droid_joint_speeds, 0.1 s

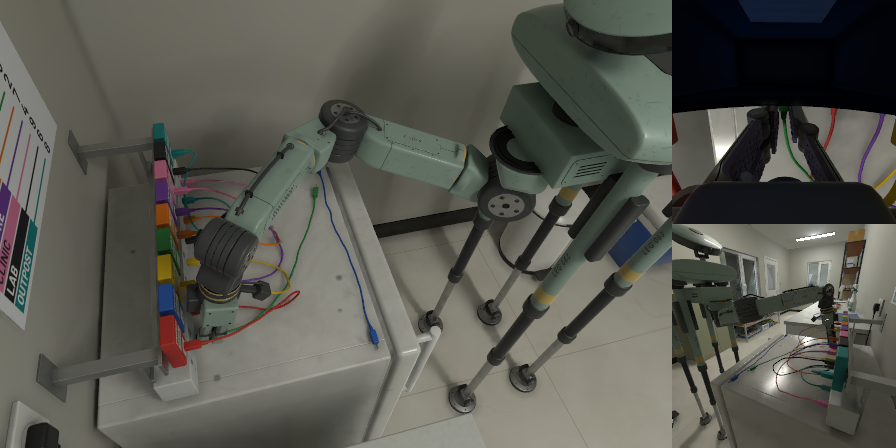R joints 29 103 -84 81 91 -89 53, 849 128 47, 25 0 -97, 0 -100 0, 11. Torso joints 576. Base. Camera 761 526 821, -20 -59 -78, -96 26 5

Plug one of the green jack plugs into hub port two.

[-0.04, -0.02, -0.01, -0.08, -0.02, 0.00, -0.05, 1.00, 0.000, 0.000, 0.000, 0.00]
